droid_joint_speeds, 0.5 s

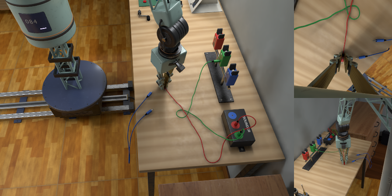R joints -53 60 99 6 26 -160, 475 617 25, -9 -5 -99, 47 -88 0, 11. Torso joints 253. Camera 1164 513 920, -56 2 -82, 6 100 -2

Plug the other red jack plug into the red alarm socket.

[0.00, -0.10, 0.02, 0.01, 0.07, 0.12, 1.00, 0.000]
